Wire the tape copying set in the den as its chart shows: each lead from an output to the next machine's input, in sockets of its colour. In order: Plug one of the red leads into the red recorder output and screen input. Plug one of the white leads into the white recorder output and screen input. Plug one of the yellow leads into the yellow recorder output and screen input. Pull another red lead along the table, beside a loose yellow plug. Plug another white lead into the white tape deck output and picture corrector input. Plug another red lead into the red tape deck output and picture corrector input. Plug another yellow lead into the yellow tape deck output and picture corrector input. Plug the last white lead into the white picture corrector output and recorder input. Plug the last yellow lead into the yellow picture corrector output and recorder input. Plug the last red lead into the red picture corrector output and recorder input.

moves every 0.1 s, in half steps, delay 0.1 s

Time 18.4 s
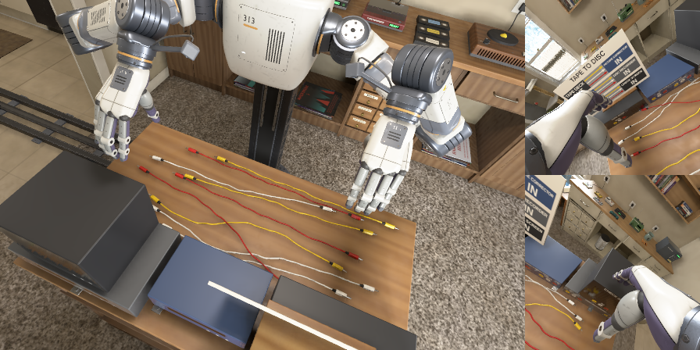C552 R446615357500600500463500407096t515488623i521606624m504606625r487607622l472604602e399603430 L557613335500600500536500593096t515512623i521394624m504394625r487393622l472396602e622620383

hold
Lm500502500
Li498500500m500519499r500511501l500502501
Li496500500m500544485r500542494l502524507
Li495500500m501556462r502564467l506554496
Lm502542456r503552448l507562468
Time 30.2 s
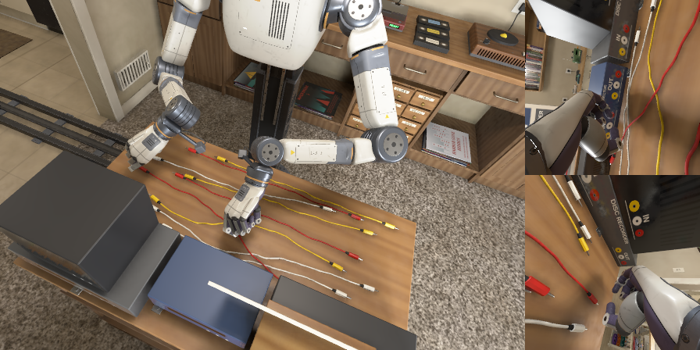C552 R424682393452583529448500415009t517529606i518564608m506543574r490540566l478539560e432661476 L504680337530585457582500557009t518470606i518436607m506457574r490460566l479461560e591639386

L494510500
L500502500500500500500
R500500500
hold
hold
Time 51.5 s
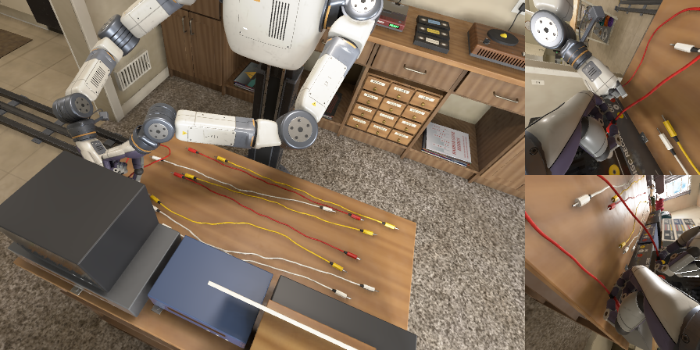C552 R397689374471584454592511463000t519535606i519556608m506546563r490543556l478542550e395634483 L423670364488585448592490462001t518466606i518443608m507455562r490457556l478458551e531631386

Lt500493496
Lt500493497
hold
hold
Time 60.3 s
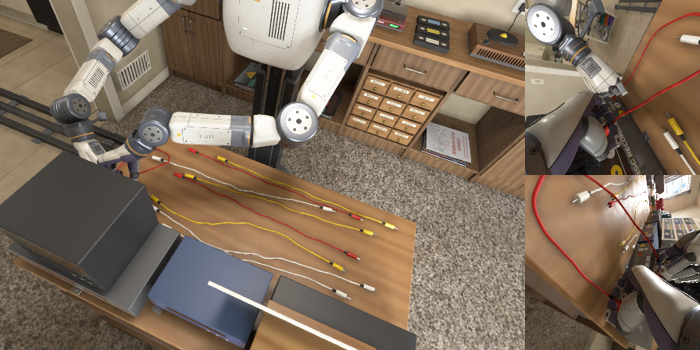C552 R396689374471584454592511463000t517535606i519555607m506545563r490543556l478542550e396634482 L421670361488584448592490462000t518467607i519447608m506457574r490460566l479461560e529622380

Li501505499
Lt500496499i500503498
Lt501490496i501507495m500500497r500500497l500500498
Li501507495l501500497
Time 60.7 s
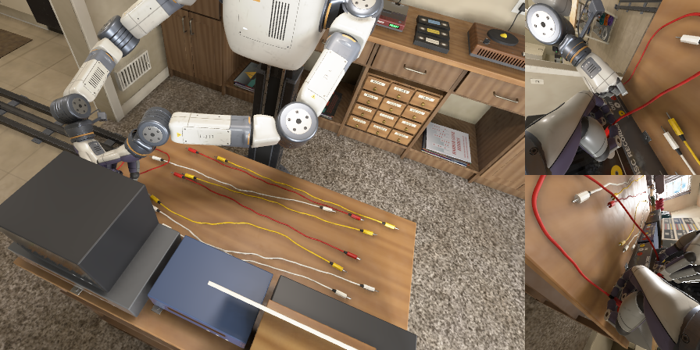C552 R396689374471584454592511463000t517535606i519555607m506545563r490543556l478542550e396634482 L421670361488584448592490462000t518466607i520450608m506457574r490460566l479461560e529622380

Lt501491496m501500497r500500497
Li502508495m501500497r500500497l501499497
Lt501491495i502509494m500500497r500500497
L498500496t501490495m500500497r500500497l500500498
L496500492m500500497r500500497l500500498e496486494
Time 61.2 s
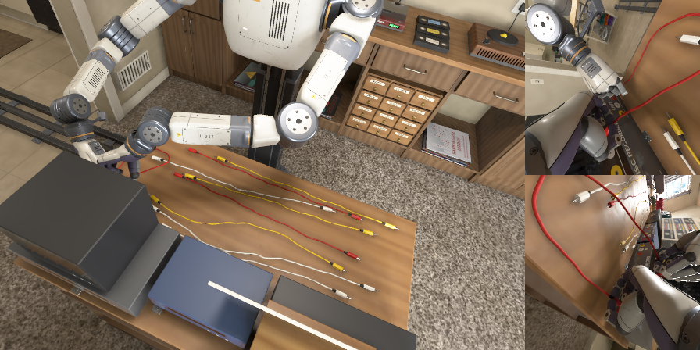C552 R396689374471584454592511463000t517535606i519555607m506545563r490543556l478542550e396634482 L421670361488584448592490462000t518465606i519450608m507456569r490460561l479460555e529622380

L496500488i502510494m500500497l500500498e494480492
L496500484t501488494i503511493m500500497r500499497l500499498e494476490
L496500482t501486493i503512491m500500497l500499498e494480492
Rt502507497i501495498 L496500482t501485492i503514490e494482494
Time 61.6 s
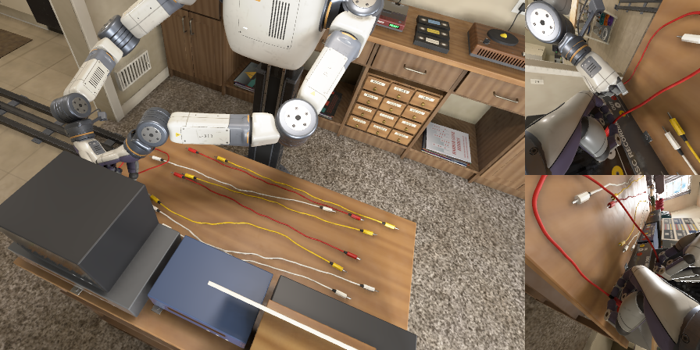C552 R396688374471584454592511463000t517535606i519555607m506545563r490543556l478542550e396634482 L420670361488584448592490462000t518465606i519450607m507456565r491460558l479460553e528618379

L496502482t501483491i503515489m500499498r499499499l500499499e496488496
L498502486l500499499
Lr499499499
Lr500498499
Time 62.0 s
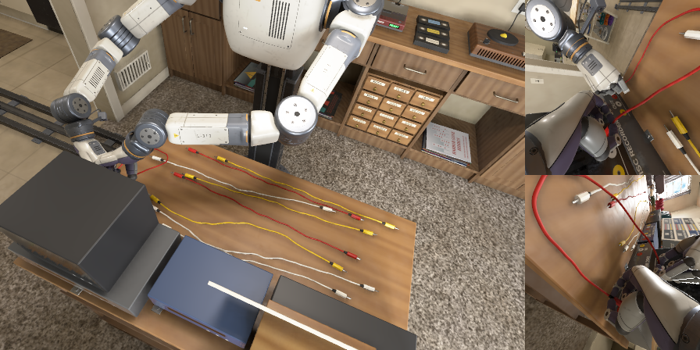C552 R396689374471584454592511463000t518536606i519555607m506546563r490543556l478542550e396634482 L420670360488584448592490462000t518464605i520450607m507455563r490459557l478459551e528617378

hold
L500500492
L502500498e502494496
L502502502e502490494
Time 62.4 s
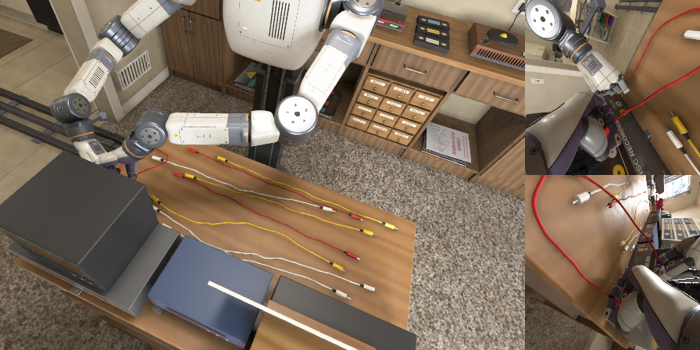C552 R396688374471584454592511463000t518536606i519555607m506546563r490543556l478542550e396634482 L420670360488584448592490462000t518464605i520450607m507455563r490457556l478458551e528617378

L504502504e502484490
Rt500506497i501493496 Li503516489e502488492
Rt500505498 L502500504t502485492i503514490
Lt501489495i502511493m500499499
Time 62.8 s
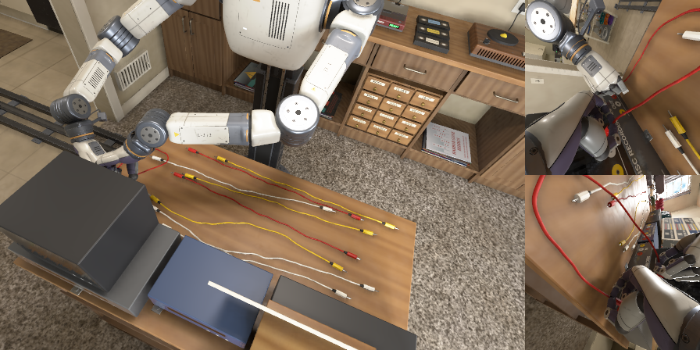C552 R396689373472584454592511463000t519538606i519555607m506546563r490543556l478542550e396634482 L421670360488584448592490462000t518464606i520450608m507455563r490457556l478458551e529615377

Lt501491496i502509495
Lt501489494i502511493
Lt501487493i503512491
Li503513491m500501501
L500500500t501490495i502508494m500501503r500501502l500501501
Lt500497498i500497498m500501505r500501504l500501503
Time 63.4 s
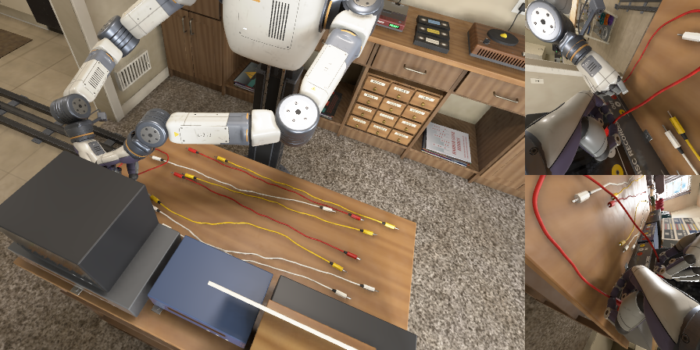C552 R396689373471584454592511463000t519538606i519555607m506546563r490543556l478542550e396634482 L421670360488584448592490462000t518464606i519449608m507455563r490457556l478458551e529615377

Lt500502500i499490500m500501509r500503507l501503506
L500500500t500504501i499490500m500501505r500502508l501502507
Li499491501
Lt500502500i499497500m499500502r500500502
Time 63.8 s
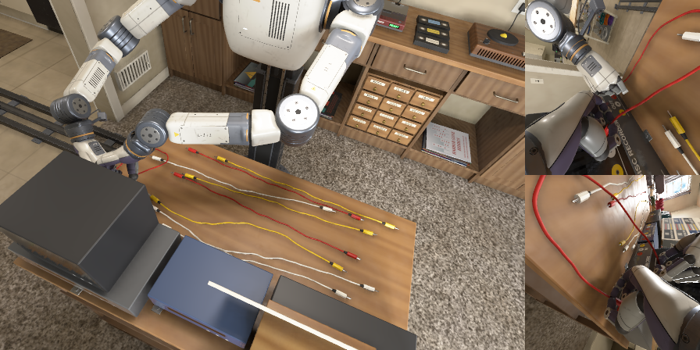C552 R396689373471584454592511463000t519538606i519555607m506546563r490543556l478542550e396634482 L421670360488584448592490462001t518465606i518441608m507456570r490460563l479461557e529615377

Lm499500504r500500501l500500501
R500502506500504500500 L504490506i500501500
R500502516500512498500 L510472520r500500501
R500498526498518498500 L534462525500494500500
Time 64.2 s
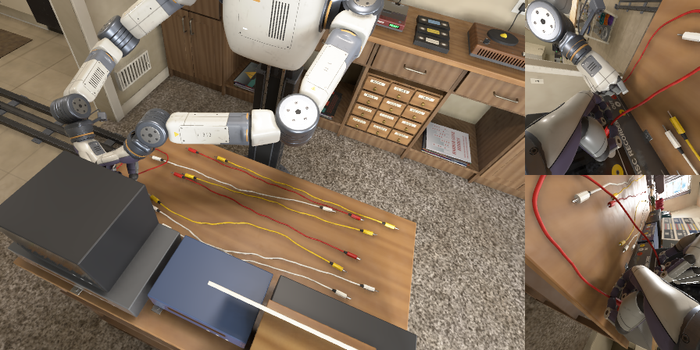C552 R396689374471584454592511461000t519538606i519555607m506546563r490543556l478542550e395634483 L421670361488584448592490462005t518467606i518438608m506457573r490460566l479461559e530614376

R503488532498524498500 L568466517500486502500
R503480534498524498500 L600482498500478502500
R503476530498522498500 L614496484500474502500
R502478526498520498500 L618504476500472502500
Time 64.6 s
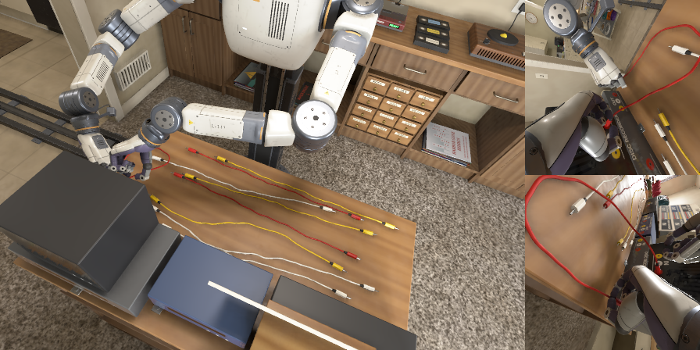C552 R396686380465584458585509448000t519538606i519555607m506546563r490543556l478542550e394632492 L435664363492584447595491471005t518467606i518438608m506457574r490460566l478461559e545616370

R500478526498520498500 L620508474500472502500e606514484
R501482528498520498500t499505498 L620508474500472502500
R501484528498520498500 L620508476500472500500
R503488528498520498500e497484532 L620506474500472500500
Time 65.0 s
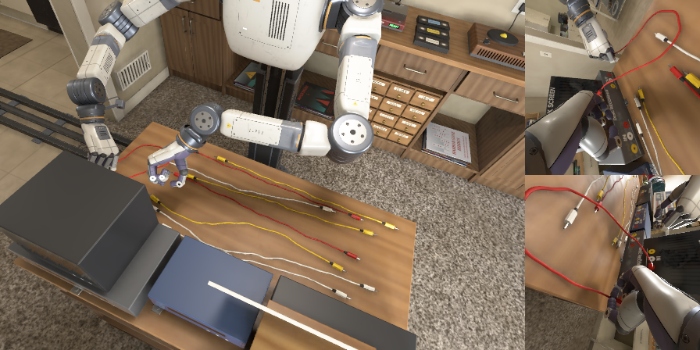C552 R396683385462584461578507438000t519538606i519555607m506546563r490543556l478542550e393630497 L455665359499584446599493487005t518467606i518438608m506457574r490460566l479461559e560618368

R501492528498520498500 L620506474500472502500
R501496528498520498500 L620506474500472502500
R503500528498520498500 L620508474500472502500
R503502528498520498500 L618506476500472502500e598490520
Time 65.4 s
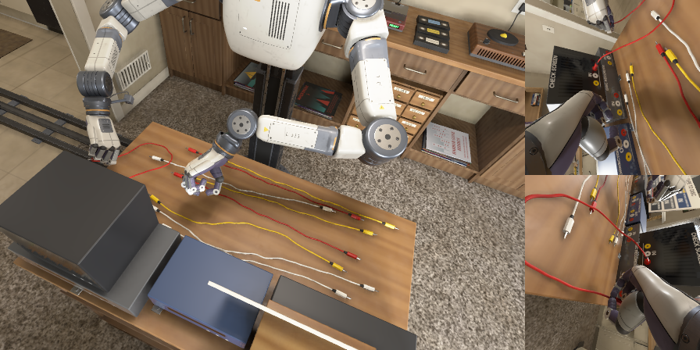C552 R396681391458584466568505427000t518538606i519555607m506546563r490543556l478542550e393627505 L482666353509584447600495508005t518467606i518438608m506457574r490460566l479461559e586620371

R501506528500520498500 L620506474500472502500
R501508528500520498500 L618506474500472500500
R501510528498520498500 L620506474500472500500
R501512528498520498500 L618506474498472502500
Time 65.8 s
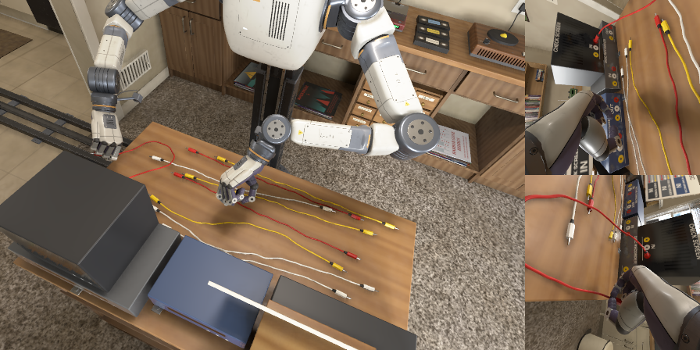C552 R396682397455584471558503418000t518538606i519555607m506546563r490543556l478542550e396629511 L505667349517584449596496526005t518467606i518438608m506457574r490460566l479461559e605617377

R501516528498520498500 L620506474498472502500
R500518526498520498500 L618506474500472502500e583462542
R502520522498516500500 L616504476500472502500
R500520518500514500500 L604504478500476502500
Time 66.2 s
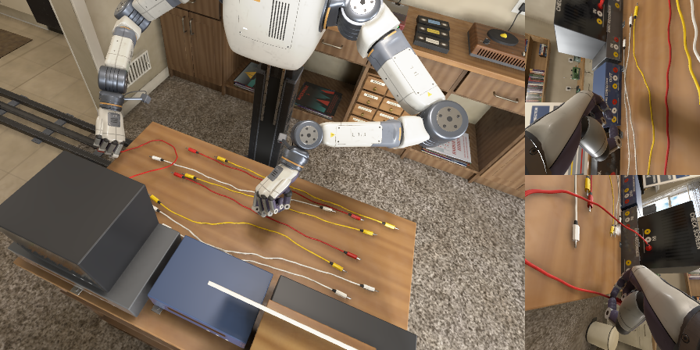C552 R396685402453585475548501412000t518538606i519555607m506546563r490543556l478542550e400632515 L526668344524584452591498542005t518467606i518438608m506457574r490460566l479461559e618613384

R500522514500512500500 L588504482500480500500
R500526512 L576504483500482500500
R500530508500504500500 L568504485500484500500
R500530502 L564504485500484502500
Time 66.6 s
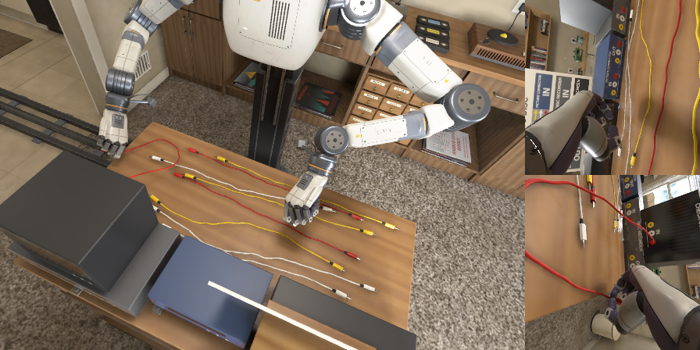C552 R397689405452585479541500409000t518538606i519555607m506546563r490543556l478542550e405636517 L544669341530585456584499554005t518467606i518438608m506457574r490460566l479461559e629606391

R502528500 L558504487500486502500
R500518500i502493495 L542502491500490502500
R500510500
Rt501506497i501493497
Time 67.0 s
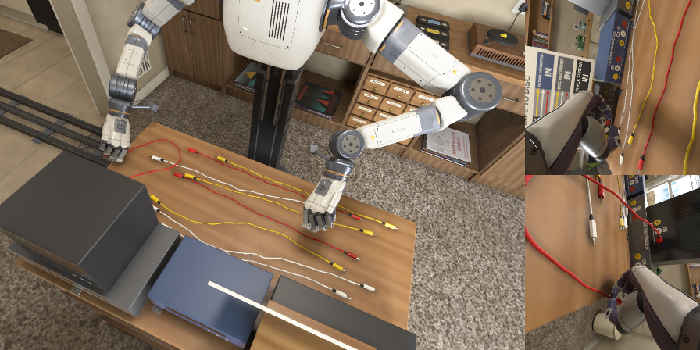C552 R396694405451585479540500408000t517538606i519555607m506546563r490543556l478542550e407639517 L556669338533585459578500562005t518467606i518438608m506457574r490460566l479461559e635601396

L498500500
hold
hold
hold
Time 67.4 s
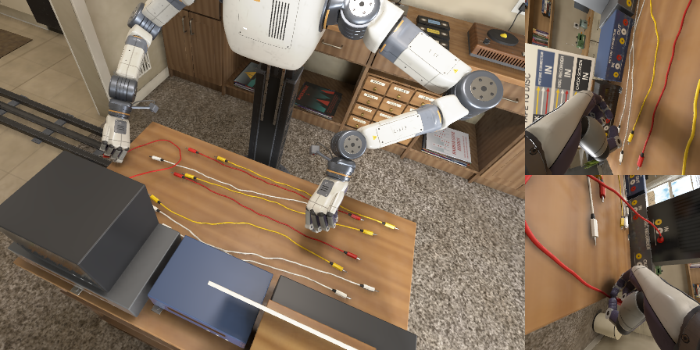C552 R397694405451585479540500408000t517538606i519554608m506546563r490543556l478542550e407639517 L556669338533585459578500562005t518467606i518438608m506457574r490460566l479461559e635601396

hold
R500500500
R500500502
hold
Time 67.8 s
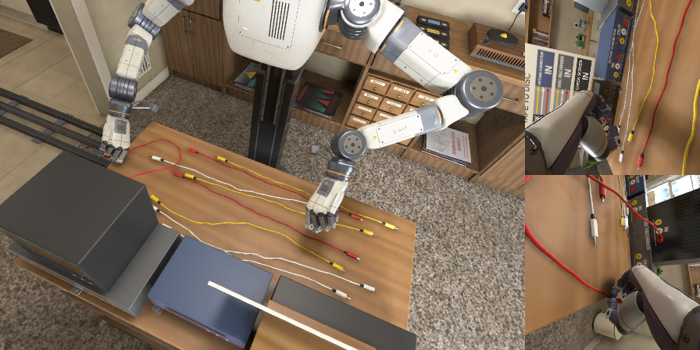C552 R397694405451585479540500408000t517538606i519554608m506546563r490543556l478542550e407639517 L556669338533585459578500562005t518467606i518438608m506457574r490460566l479461559e635601396

hold
R500500500
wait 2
Le500508504
Le502520512
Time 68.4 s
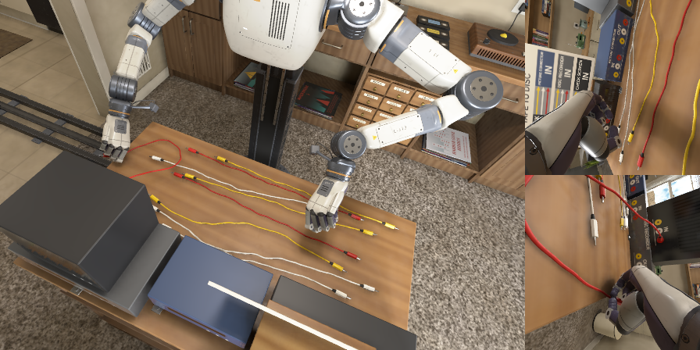C552 R397694405451585479540500408000t517538606i519554608m506546563r490543556l478542550e407639517 L556669338533585459578500562005t518467606i518438608m506457574r490460566l479461559e635602396

Le502532518
Le500536520
Le500538522
Le498538522
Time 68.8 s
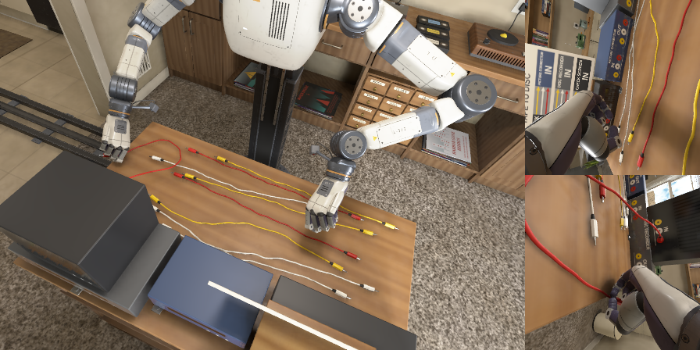C552 R397694405451585479540500408000t517538606i519554608m506546563r490543556l478542550e407639517 L556669339533585459578500562005t518467606i518438608m506457574r490460566l479461559e635608400

Le496544526
Le495548528
Le493554532
Le489560536
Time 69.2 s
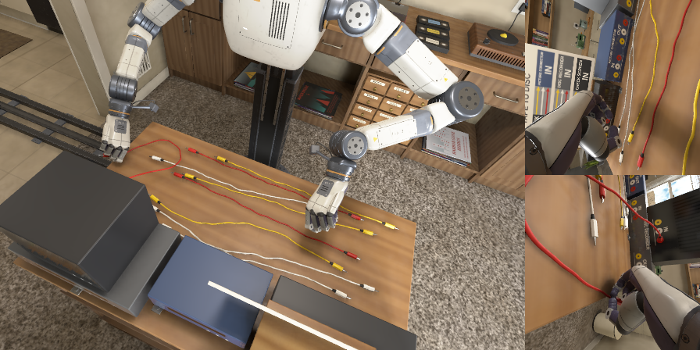C552 R397694405451585479540500408000t517538606i519554608m506546563r490543556l478542550e407638518 L556669338533585459578500562005t518467606i518438608m506457574r490460566l479461559e635614404

Le485564540
Le479568542
Le471572545
Le463576547
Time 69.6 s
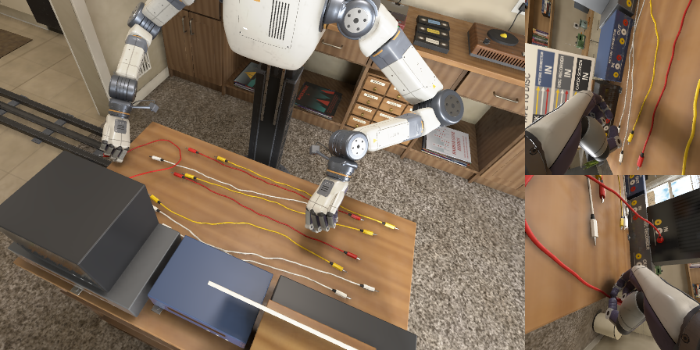C552 R397694405451585479540500408000t517538606i519554608m506546563r490543556l478542550e407638518 L556669338533585459578500562005t518467606i518438608m506457574r490460566l479461559e632626411

Le455578549
Le447578549
Le437578551
Le429576549
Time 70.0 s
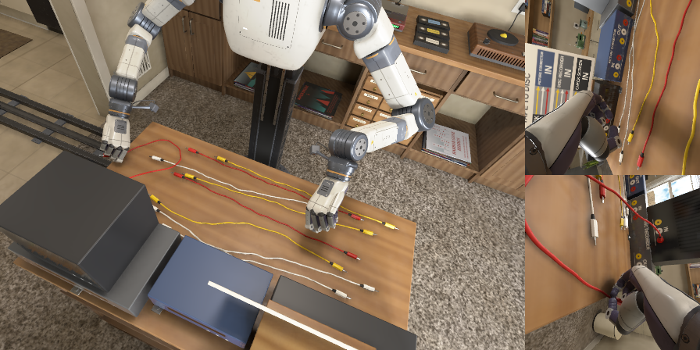C552 R397694405451585479540500408000t517538606i519554608m506546563r490543556l478542550e407639517 L556669338533585459578500562005t518467606i518438608m506457574r490460566l479461559e621645423

Le439556539
hold
hold
hold
